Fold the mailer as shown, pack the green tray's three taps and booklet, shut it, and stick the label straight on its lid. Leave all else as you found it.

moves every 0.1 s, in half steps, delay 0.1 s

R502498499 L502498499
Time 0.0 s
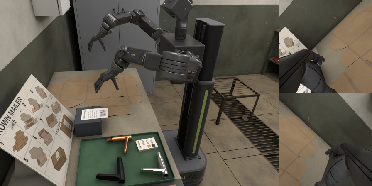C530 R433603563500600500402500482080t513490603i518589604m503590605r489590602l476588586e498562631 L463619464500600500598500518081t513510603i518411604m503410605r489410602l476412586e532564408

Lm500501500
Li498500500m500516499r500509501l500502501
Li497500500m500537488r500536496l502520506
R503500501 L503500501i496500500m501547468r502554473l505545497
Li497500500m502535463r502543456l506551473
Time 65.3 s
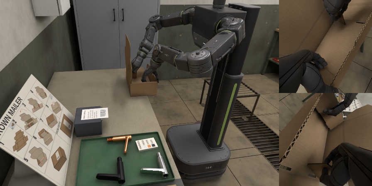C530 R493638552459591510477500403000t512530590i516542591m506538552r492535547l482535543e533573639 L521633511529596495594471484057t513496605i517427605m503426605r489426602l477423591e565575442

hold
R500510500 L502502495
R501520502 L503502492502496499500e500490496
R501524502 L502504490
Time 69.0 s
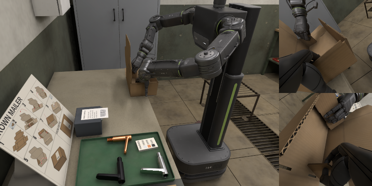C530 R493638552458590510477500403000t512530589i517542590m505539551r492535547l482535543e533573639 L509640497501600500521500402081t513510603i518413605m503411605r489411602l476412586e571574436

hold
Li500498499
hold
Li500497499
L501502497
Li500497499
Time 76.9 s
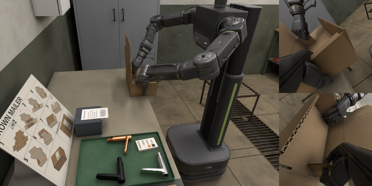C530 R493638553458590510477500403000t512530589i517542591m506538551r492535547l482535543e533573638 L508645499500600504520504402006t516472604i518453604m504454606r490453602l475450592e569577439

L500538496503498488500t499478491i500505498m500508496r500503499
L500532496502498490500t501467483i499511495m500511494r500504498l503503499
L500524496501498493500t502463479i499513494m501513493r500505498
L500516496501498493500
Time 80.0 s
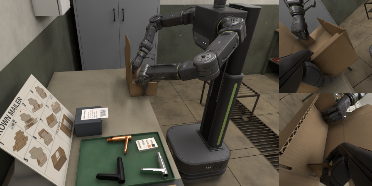C530 R493638552458590510477500403000t512530589i517541591m506538551r492535547l482535543e533573638 L508644498500600503520503402006t515472606i519454605m504453605r490453602l475453592e570577439

L501534493488498488500t499483494i499504498m500503499r500501500
L501538493489498485500
L500542491489498485500
L500542491491498484500l502503499
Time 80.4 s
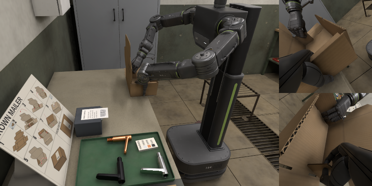C530 R493638553458590510477500403000t512530589i517541591m506538551r492535547l482535543e533573638 L508645498501600496520496402005t515470605i518452605m504452605r489451603l475452592e568576440

hold
hold
hold
L501534493502500490500t500477490i499509497m500506498r500504498
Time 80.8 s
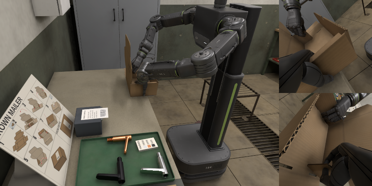C530 R493638553458590510477500403000t512530589i517542591m506538551r492535547l482535543e533573638 L508645498502600494521494402005t515469605i518452604m504452605r489451603l476452592e567575440

L501526493506500493500t502465481i499516493m500510496r501505498
L502518495509500496500t503462477i499518492m500511495r501506498l502504499e505506498
L502512495510500498500r501505498
L503504497511498500500t503461476
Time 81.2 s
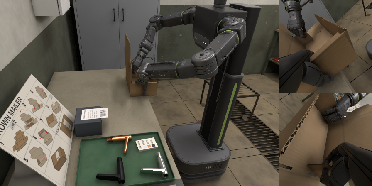C530 R493638553458590510477500403000t512530589i517542591m506538551r492535547l482535543e533573638 L508645498500600497520497402003t515469605i519454604m503453605r490452602l476453592e568576439

L501498497513498501500i500517491r500505498
hold
L499498498
hold
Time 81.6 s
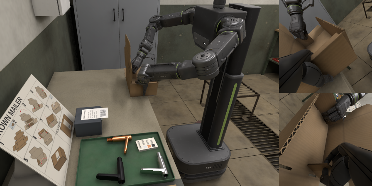C530 R492638552458590510477500403000t512530589i517542591m506538551r492535547l482535543e533573638 L509645498500600501519501402004t514470605i516454604m502453605r489453602l475453592e569576438

hold
L499498498505496502500t499482492i501512494m502510493r502511494
Lt499481492i501515493
Lm501510494
Li500514493m499508496r501508496
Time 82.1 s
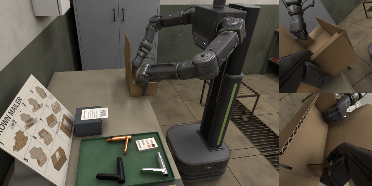C530 R492638552458590510477500403000t512530589i517541591m506538551r492535547l482535543e533573638 L508644498499600502519502402004t514472605i514456603m505455603r490455601l475454592e570576438

Lt500478492i502514493r500507496
Lt500479492m500507496
hold
hold
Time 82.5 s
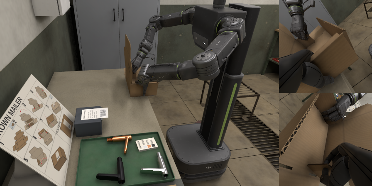C530 R492638552458590510477500403000t512530589i517541591m506538551r492535547l482535543e533573638 L509644498499600503519503402004t514473605i517456604m504455604r489456601l476455592e570576438

hold
L500504496502498499500
L500508496
L500512496503498497500
L500516496
L500516496
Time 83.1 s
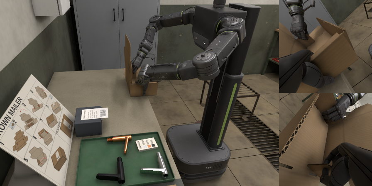C530 R492638552458590510477500403000t512530589i517541591m506538551r492535547l482535543e533573638 L508645498500600503519503402004t514473605i517457604m504456603r489456600l476455592e570576438

hold
hold
L500520496499498494500t498493499i500496502m499497502r500497502l501500500
L499524494499498492500t499489497i500498501m499498501
L499528494496498491500t499484495i500501499m500499500r500499501
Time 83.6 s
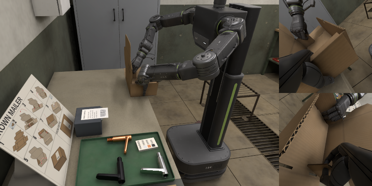C530 R492638552458590510477500403000t512530589i517541591m506538551r492535547l482535543e533573638 L508645498500600502519502402006t514473606i517455604m504454604r489454601l476455592e569576439

L499534494495498489500t500483494i500504498m500501499
L500538496494498487500
L500542496496498486500
Lm500502500
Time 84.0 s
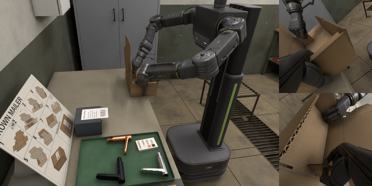C530 R492638553458590510477500403000t512530589i516542591m506538551r492535547l482535543e533573638 L508645498501600499520498402005t515471605i518454604m503453604r489453602l476454592e568576439

hold
hold
L502534495501500488500t500481493i499506498m500503499r501502499
L502526495505500491500t501470486i499512495m500506497r501504499l501502499
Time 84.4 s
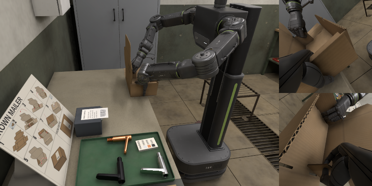C530 R492638553458590510477500403000t511530589i516542591m506538551r492535547l482535543e533573638 L508645498500600498520498402005t515471605i518454604m503453605r489453602l476454592e568576439

L503518497506500493500t503461477i499517491m501509495r501505498l501503499
L501512497507500495500
L501504497508498499500t504461477
L502498499509498500500
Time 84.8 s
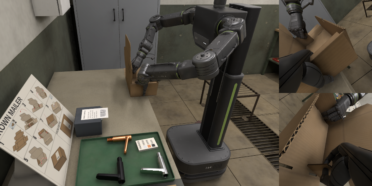C530 R492638552458590510477500403000t512530589i516542591m506538551r492535547l482535543e533573638 L508645498500600500519500402004t515471605i517455604m504454604r490454602l476454592e569576439

L502496499
hold
hold
hold
Lt498481493i500510495m500510493r501509495
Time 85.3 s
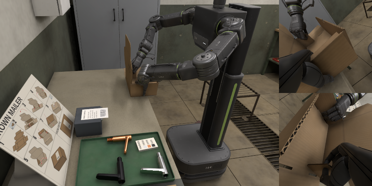C530 R492638552458590510477500403000t512530589i517542591m506538551r492535547l482535543e533573638 L509645498499600501519502402004t515471605i517455604m504454604r490454602l476454592e570576438

Li500514493m500513491r501512493
Lt499480493m500514491r501514492
Li500514493m500513491r502514492
Lt500479493i502514493m502513491r504513492l501501500
Li501514492m502513491l501500500
